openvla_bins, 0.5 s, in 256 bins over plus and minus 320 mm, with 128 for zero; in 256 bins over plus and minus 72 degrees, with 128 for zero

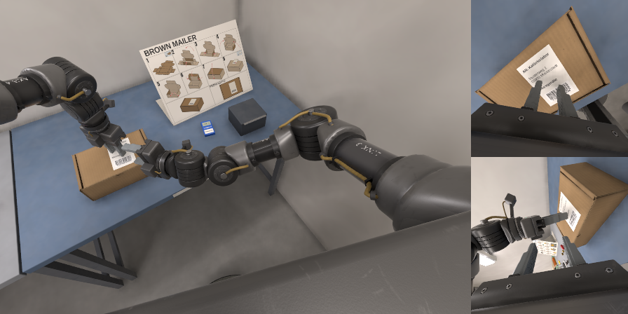R -293 -8 643, -88 -17 43, 24 63 74, 50. L -395 -21 747, -1 56 83, 94 28 -18, 30. Base. Head -14 55. Camera 1530, 0 -57 -82

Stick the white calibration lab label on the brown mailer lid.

128 128 128 128 128 128 117 128 131 131 128 128 128 70 128 128 128 128 128
